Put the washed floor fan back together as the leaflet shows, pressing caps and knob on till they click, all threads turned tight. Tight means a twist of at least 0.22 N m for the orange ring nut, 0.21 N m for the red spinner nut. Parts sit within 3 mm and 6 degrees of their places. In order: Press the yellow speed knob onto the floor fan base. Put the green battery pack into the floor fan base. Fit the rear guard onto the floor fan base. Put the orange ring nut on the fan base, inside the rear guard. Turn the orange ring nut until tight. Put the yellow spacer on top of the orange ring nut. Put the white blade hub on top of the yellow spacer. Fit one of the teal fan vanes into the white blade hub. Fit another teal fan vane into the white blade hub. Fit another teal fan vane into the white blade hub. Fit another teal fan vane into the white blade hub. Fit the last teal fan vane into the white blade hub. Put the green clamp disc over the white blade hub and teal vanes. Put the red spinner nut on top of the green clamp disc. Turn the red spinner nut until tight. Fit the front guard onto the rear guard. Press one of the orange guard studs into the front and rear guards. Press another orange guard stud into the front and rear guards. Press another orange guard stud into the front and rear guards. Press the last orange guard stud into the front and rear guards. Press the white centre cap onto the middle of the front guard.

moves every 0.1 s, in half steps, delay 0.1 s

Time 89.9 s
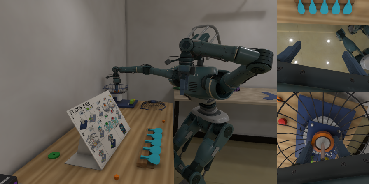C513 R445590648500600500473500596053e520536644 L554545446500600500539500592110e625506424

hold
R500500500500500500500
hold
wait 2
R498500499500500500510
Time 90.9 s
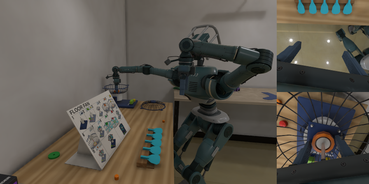C513 R445590648500600500475500597063e520536644 L554545446500600500539500592110e625506424

R502500501500466500500
R500500500498422499500
R498502499498398499500
R498500499500390500500
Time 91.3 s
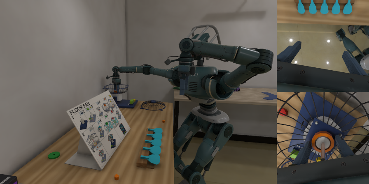C513 R445590648500600499441501581063e520537644 L554545446500600500539500592110e625506424

R500498500500390500500
R500500500500390500500
R500500500500390500500
R500500500500390500500
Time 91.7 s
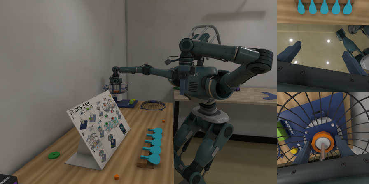C513 R445590648500600499401500512063e520537644 L554545446500600500539500592110e625506424

R500500500500390500500
R500500500500390500500
R500500500500390500500
R500500500500390500500e500494500
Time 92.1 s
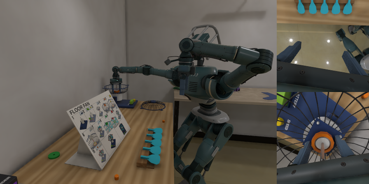C513 R445590648500600500423500436063e520538644 L554545446500600500539500592110e625506424

R500500500500388500500
R500498500500390500500
R500500500500390500500
R500500500500390500500
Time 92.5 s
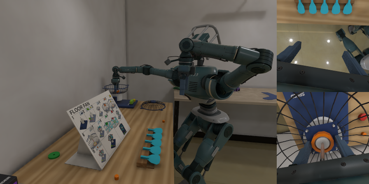C513 R445590648500600500494500400063e520537644 L554545446500600500539500592110e625506424

R500500500500388500500
R500498500499388497500
R500500500501390498500
R500500500500390500500
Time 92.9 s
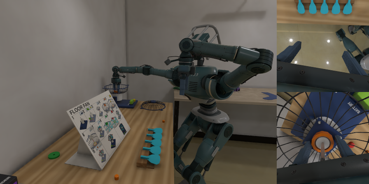C513 R445590648501600500570499429063e520538644 L554545446500600500539500592110e625506424

R500500500498390499500
R500500500498390499500
R500500500500390500500
R500498500500388500500
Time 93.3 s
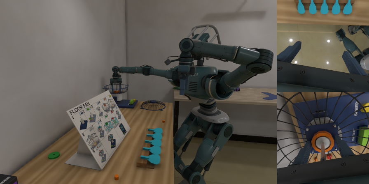C513 R445590648500600499600500502063e520538644 L554545446500600500539500592110e625506424

R500498500500388500500e498494499
R500500500500390500500
R500500500500390500500
R500500500500392500460
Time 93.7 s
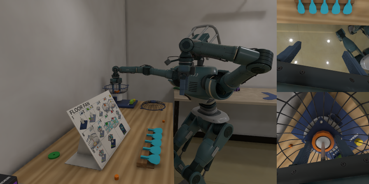C513 R445590648500600500567500575063e520538644 L554545446500600500539500592110e625506424

R500500500498420499460
R500500500501466498460
R501500498500492500490
R500500500500502500490
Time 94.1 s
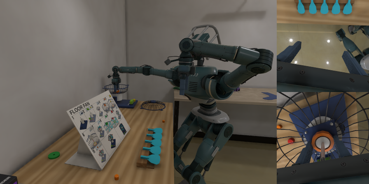C513 R445589648500600500526500596054e520538644 L554545446500600500539500592110e625506424

R500500500500536500490
R500500500500584500500
R500500500500612500500
R500500500500618500500
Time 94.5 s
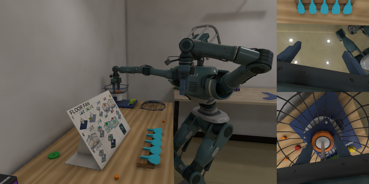C513 R445589648500600499562500579054e520538644 L554545446500600500539500592110e625506424

R500500500500620500500
R500500500502618501500e500492500
R500500500502620501500
R500500500500618500500
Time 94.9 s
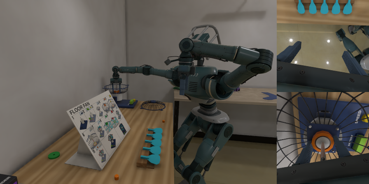C513 R445590648500600500600500502054e520538644 L554545446500600500539500592110e625506424

R500500500500596500500
R500500500500564500500
R500500500500546500500
R500500500500540500500
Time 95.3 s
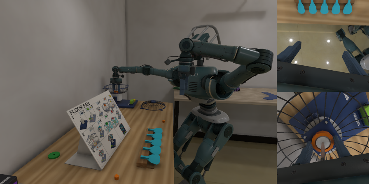C513 R445590648501600499582499443054e520538644 L554545446500600500539500592110e625506424

R501500498500538500500
R501500498500540500500
R500500500500562500500
R500500500502594501500
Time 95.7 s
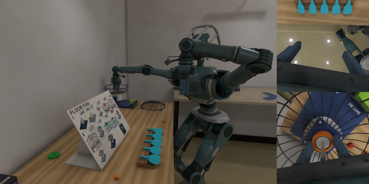C513 R445590648501600499554499416054e520538644 L554545446500600500539500592110e625506424

R501500498502614501500
R501500498502620501500
R501500498502620501500
R501500498501618498500e500492496
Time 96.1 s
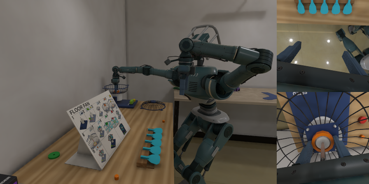C513 R445590648500600499481499402054e520538644 L554545446500600500539500592110e625506424

R501500498501618498500
R501500498500618500500
R501500498501620498500
R501500498501620498500
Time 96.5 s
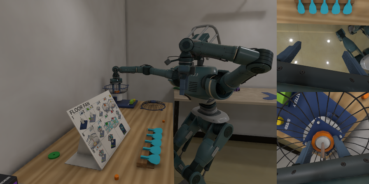C513 R445590648500600499412500452054e520537644 L554545446500600500539500592110e625506424

R501500498500620500500
R501500498500618500500
R501500498500620500500
R501500498500620500500
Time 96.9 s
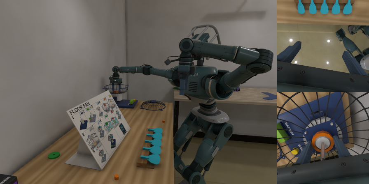C513 R445590648500600499408500538054e520537644 L554545446500600500539500592110e625506424

R501500498500618500500
R501500498500618500500e496492498
R501500498500584500500
R501500498500538500500
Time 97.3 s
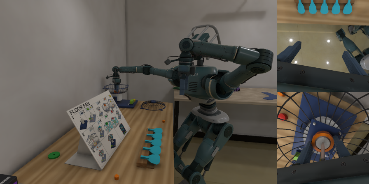C513 R445590648500600499468501595054e520537644 L554545446500600500539500592110e625506424

hold
hold
R501500498501498498510
hold
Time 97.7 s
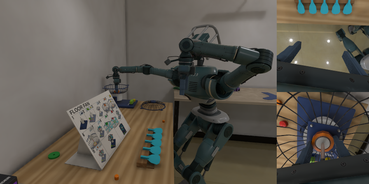C513 R445590648500600499476501597055e520536644 L554545446500600500539500592110e625506424

hold
hold
R499500502499486502500
R499500502499446502500
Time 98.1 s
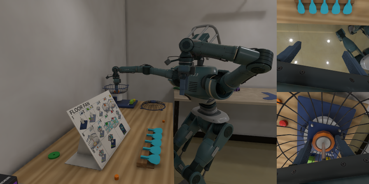C513 R445590648501600500474501597064e520536644 L554545446500600500539500592110e625506424

R500500500500408500500
R500500500501392498500
R500500500500390500500
R500500500500390500500
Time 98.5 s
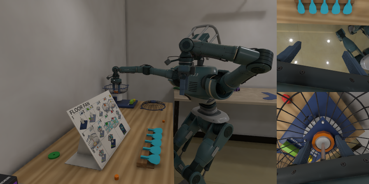C513 R445590648501600500420501560064e520537644 L554545446500600500539500592110e625506424

R499500502500388500500
R498500499500388500500
R500500500500390500500
R502500501500390500500
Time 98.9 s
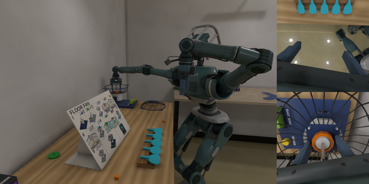C513 R445590648500600500402500482064e520537644 L554545446500600500539500592110e625506424

R500500500500390500500
R500500500500390500500
R500500500501390498500e495496496
R500500500501388498500
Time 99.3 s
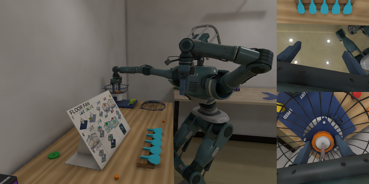C513 R445590648500600500446500416064e520538644 L554545446500600500539500592110e625506424

R498498499498390499500
R502500501498388499500
R500500500500388500500
R499500502500390500500
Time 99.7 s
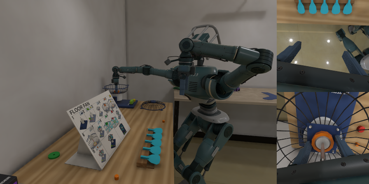C513 R445590648501600500525500403064e520538644 L554545446500600500539500592110e625506424

R500500500500390500500
R500500500498388499500
R502500501498390499500
R500500500500390500500
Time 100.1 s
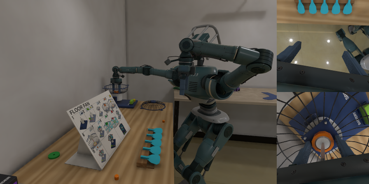C513 R445590648501600499588499452064e520538644 L554545446500600500539500592110e625506424

R500500500500388500500e498494499
R500500500500390500500
R500498500500390500500
R499500502500390500500
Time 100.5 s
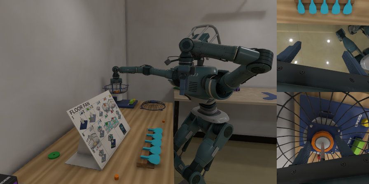C513 R445590648500600500595500532064e520538644 L554545446500600500539500592110e625506424

R500500500500390500500
R501500498501390498500
R500500500501404498460
R500500500498444499460
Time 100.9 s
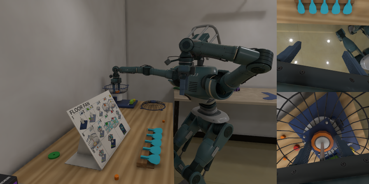C513 R445590648500600500542500591064e520538644 L554545446500600500539500592110e625506424

R500500500498482499460
R501500503500498500490
R499500502500500500490
R499500502500502500490
